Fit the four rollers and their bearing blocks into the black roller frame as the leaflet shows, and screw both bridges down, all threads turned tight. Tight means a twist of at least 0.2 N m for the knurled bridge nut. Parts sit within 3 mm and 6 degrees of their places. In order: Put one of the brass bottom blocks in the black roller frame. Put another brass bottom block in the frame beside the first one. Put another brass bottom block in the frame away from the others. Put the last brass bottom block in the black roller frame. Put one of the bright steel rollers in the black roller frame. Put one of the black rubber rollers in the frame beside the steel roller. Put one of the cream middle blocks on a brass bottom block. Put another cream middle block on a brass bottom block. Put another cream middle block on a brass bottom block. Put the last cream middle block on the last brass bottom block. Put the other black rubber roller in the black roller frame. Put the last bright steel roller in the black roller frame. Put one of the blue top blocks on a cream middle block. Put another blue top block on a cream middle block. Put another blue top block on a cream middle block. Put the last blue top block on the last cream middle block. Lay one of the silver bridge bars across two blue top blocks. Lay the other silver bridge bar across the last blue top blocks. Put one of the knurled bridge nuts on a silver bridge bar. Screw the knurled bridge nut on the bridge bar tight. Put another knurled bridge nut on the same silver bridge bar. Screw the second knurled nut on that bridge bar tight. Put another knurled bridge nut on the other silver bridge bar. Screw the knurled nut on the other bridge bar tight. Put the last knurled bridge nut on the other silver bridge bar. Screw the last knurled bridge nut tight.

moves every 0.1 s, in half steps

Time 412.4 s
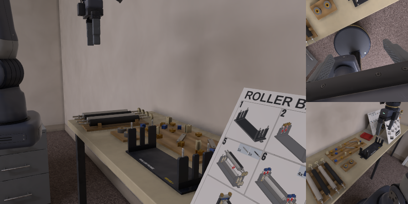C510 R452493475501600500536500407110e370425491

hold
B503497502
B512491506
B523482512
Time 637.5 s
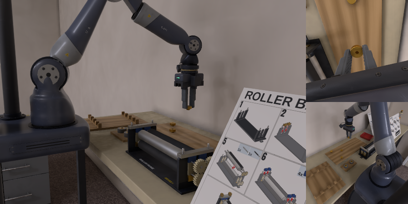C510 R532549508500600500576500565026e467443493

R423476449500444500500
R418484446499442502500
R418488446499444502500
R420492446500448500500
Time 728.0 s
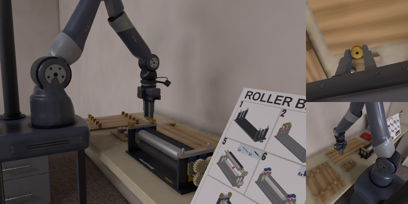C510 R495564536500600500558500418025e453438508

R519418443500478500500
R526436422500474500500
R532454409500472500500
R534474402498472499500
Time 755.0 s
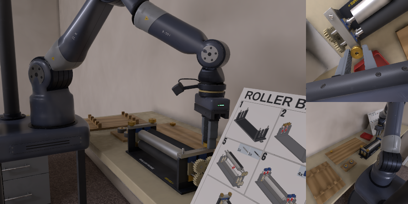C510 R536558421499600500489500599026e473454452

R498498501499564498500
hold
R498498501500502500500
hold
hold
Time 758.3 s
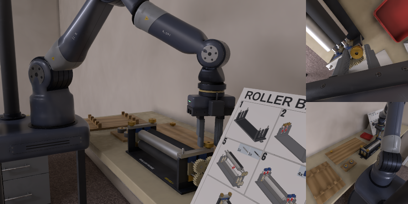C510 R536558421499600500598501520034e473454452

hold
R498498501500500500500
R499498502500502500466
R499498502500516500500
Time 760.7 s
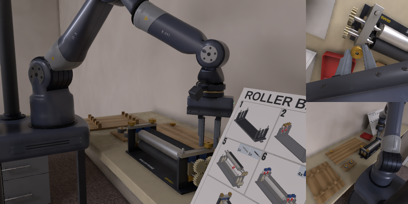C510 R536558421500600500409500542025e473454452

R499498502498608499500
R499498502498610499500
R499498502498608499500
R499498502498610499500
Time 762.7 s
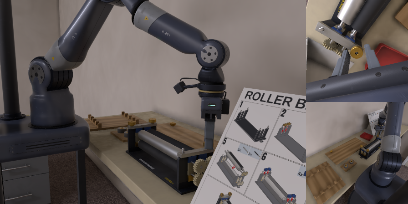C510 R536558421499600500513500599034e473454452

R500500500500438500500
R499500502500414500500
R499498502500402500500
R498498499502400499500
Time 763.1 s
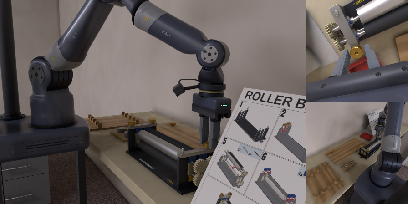C510 R536558421499600499456500590034e473454452

R498498499502400501500
R498500499500402500500
R499500502500400500500
R498498501502400501500
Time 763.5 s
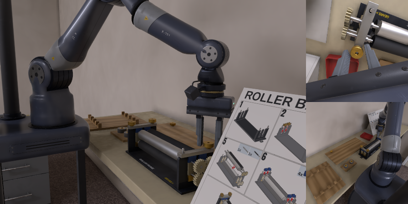C510 R536558421500600499410500544034e473454452

R499498502502400501500
R500498500502400501500
R498498499500400500500
R498500499500400500500
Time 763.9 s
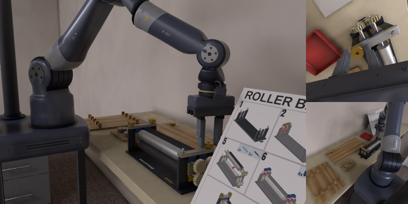C510 R536558421499600500405499470034e473454452

R498500501502402501500
R499498502502402501500
R500498500500402500500
R498498501500400500500
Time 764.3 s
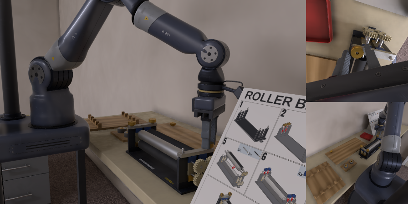C510 R536558421500600499459499409034e473454452

R498500501502400501500
R498498499502408501500
R500498500500444500500
hold
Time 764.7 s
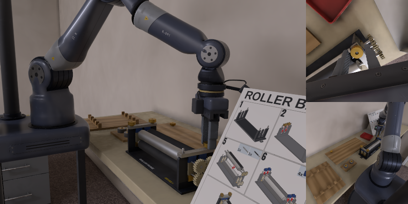C510 R536558421499600500520500402034e473454452

hold
hold
R498500501500516500466
R498500501500534500500
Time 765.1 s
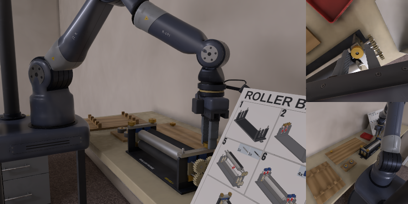C510 R536558421499600500517500401033e473454452

R498498499500550500500
R498498501500562500500
R498498501500566500500
R498498501500568500500
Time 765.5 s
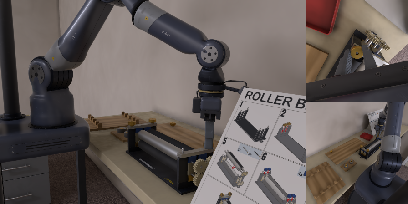C510 R536558421499600500474500403026e473454452

R498498501498570499500
R498498501498568499500
R498498501500568500500
R498498501500568500500
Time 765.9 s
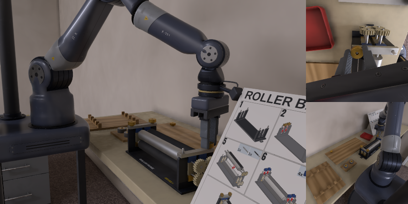C510 R536558421500600500429500429026e473454452

R498498501500570500500
R498498501498566499500
R499498502498550499500
R499498502500532500500
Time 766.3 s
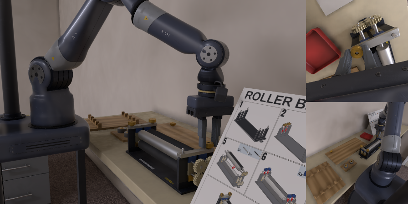C510 R536558421500600499405500468026e473454452

R500498500500524500500
R500498500500522500500
R499498502500524500500
R499498502500526500500
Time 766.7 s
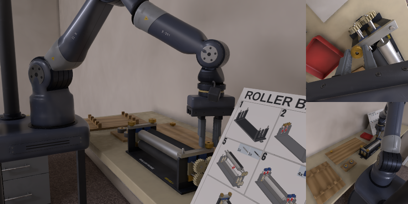C510 R536558421500600500401500486026e473454452

R499498502500542500500
R499498502500556500500
R498498499498548499500
R499498502500500500500
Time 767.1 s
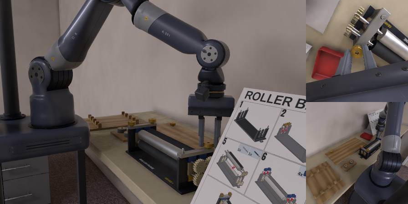C510 R536558421500600500402500519026e473454452

hold
hold
hold
hold
R498498499500502500500
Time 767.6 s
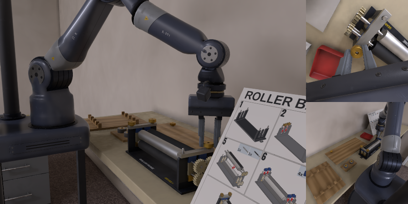C510 R536558421499600500401499512025e473454452

R498498499500518500500
R498498499500534500500
R499498502500542500500
R499498502500542500500
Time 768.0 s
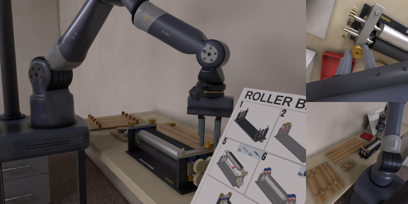C510 R536558421500600500406499535026e473454452

R499498502500526500500
R498498501500510500500
hold
hold
R498498499500502500510
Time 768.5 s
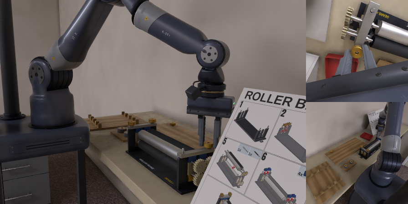C510 R536558421500600500409499542026e473454452

hold
hold
hold
hold
hold
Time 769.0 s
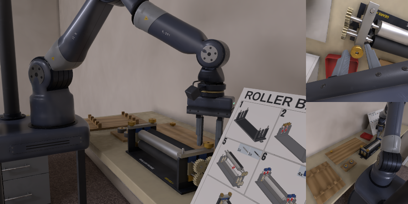C510 R536558421500600500410499543036e473454452

R497480510500500500505
R497462522500496500500
R494464553500484500500
R492478581500472500500
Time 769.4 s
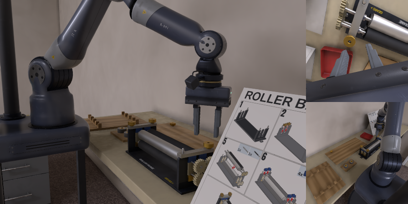C510 R535552429499600500406499535041e471450456

R491486600500464500500
R489492605500460500500
R488496607500458500500
R491498606500456500500
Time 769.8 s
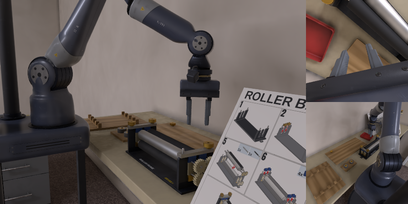C510 R533551452499600499400500505041e467444467

R491500606500456500500
R489500603502456501500
R487498603502454501500
R489498603502452499500
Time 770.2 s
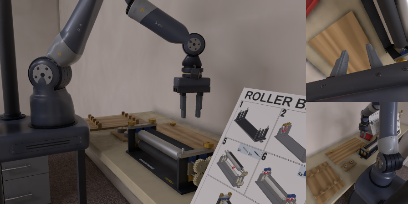C510 R530551476500600499405500470041e465441477

R491498606502450499500
R489500603502452501500
R489500603500452500500
R489498605500450500500
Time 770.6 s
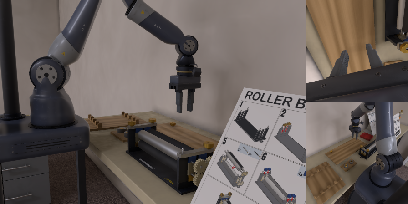C510 R528551499500600499422500437041e463440487

R489498603502450501500
R489498603502452501500
R489500603502452501500
R489500603502452501500
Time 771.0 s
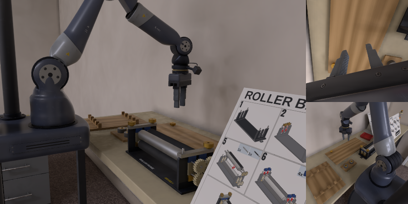C510 R526551522500600500451500413041e463441498

R489502603502454501500
R489504603502456501500
R490512601500456500500
R491520598501458498500
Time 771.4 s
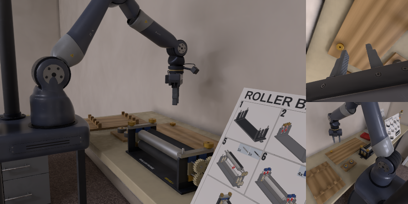C510 R524553542500600499480499402041e464445509

R491534591502462501500
R491546579502464501500
R493554550502470501500
R496556526502478501500
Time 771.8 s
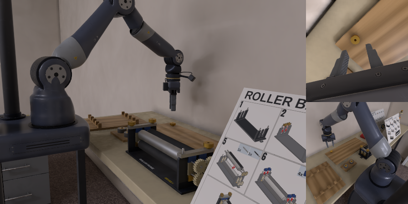C510 R522564559500600499509500400041e468453519

R500546508502488499500
R498532501501494498500
R499516498
hold
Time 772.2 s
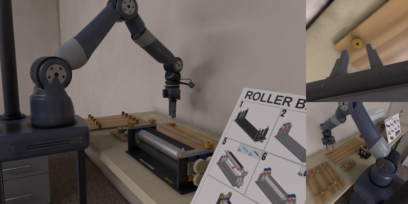C510 R522570560500600500513500401041e470457522

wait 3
R499498498
R499498496
hold
R499498496
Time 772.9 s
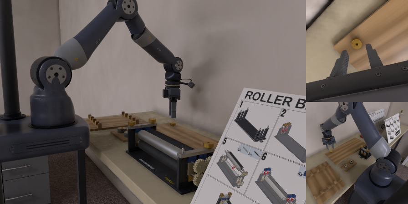C510 R522570560500600500513500401041e470457522

hold
hold
R500512500502500501500
R502526501
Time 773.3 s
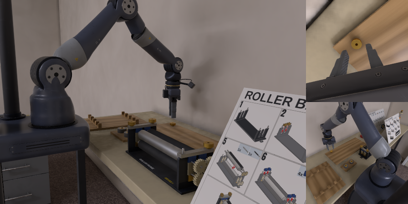C510 R522571560500600500513500401041e471458522

R502534501
R501532498
R499526498
R499518498
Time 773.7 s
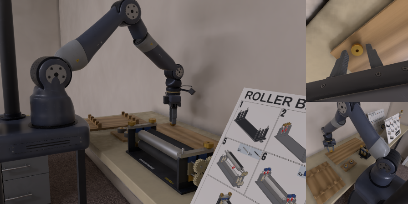C510 R523578560500600500513500401041e473462524

R498510499
hold
hold
R499498498500500500475
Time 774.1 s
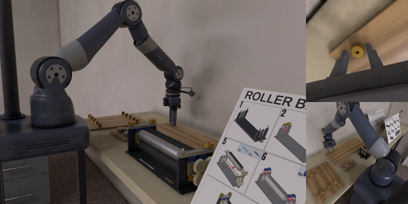C510 R522580560500600500513500401041e474462524

hold
hold
hold
hold
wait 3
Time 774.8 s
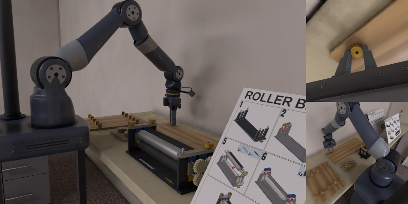C510 R522580560500600500513500401026e474462524

R499474498
R499446498500498500500
R499420491500490500500
R500408481500480500500
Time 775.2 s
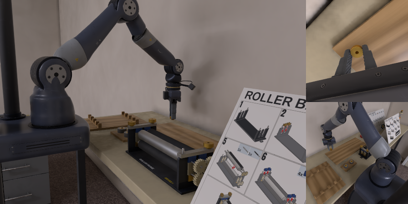C510 R522570559500600500516500401026e470457521

R500406458500470500500
R498418437500464500500
R496436417499462502500
R494454402499460502500
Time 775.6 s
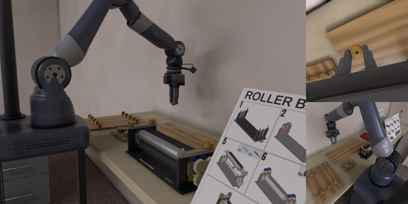C510 R522552547500600501541501409026e463445510

R495474394500458500500
R495488392500456500500
R496494390500454500500
R496496390498454499500
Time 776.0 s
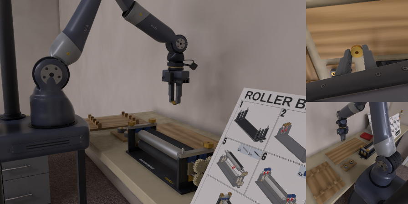C510 R522548524500600501568501427026e459439498

R494496389498454499500
R494496389500452500500
R495496392500452500500
R495494392498452499500
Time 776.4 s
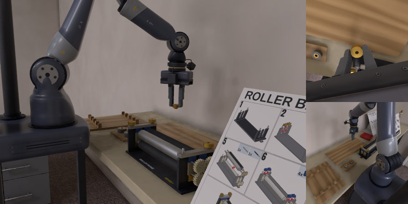C510 R521548500500600501590501456026e457436488

R496496390498452499500
R496496390500452500500
R495496392500452500500
R495496392500452500500
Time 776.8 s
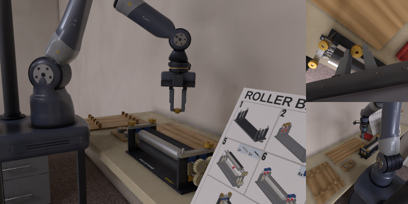C510 R520547475500600501600500491026e456435479

R495496394498454499500
R496496390498454499500
R496496390500454500500
R495498392500456500500
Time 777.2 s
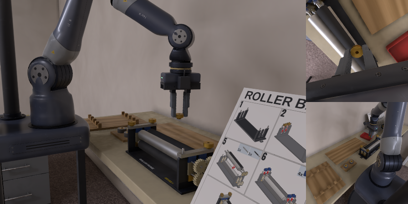C510 R520546452500600501597500525026e456437469

R495498392498458499500
R495496392498460499500
R496496396500462500500
R496498403500466500500
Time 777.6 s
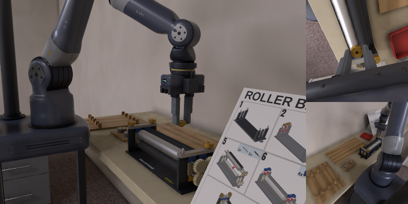C510 R519546428500600501585500553026e458440459

R495504413500476500500
R496508430498484499500
R498512453498492499500
R498514472
